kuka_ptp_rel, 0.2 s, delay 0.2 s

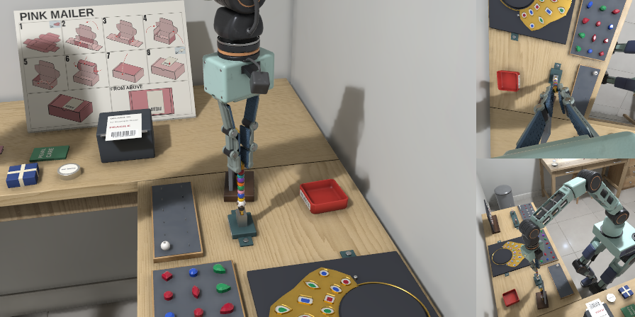R joints 6 36 20 76 -12 71 84, 596 60 152, -1 -1 -100, -94 -35 1, 12. Torso joints 322. Base. Camera 404 -637 594, 22 82 -52, 96 -27 -2

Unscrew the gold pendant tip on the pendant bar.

PTP_REL {A1 3.08, A2 0.86, A3 5.00, A4 -0.02, A5 -3.04, A6 0.61, A7 -20.83}
GRIP(0.0)
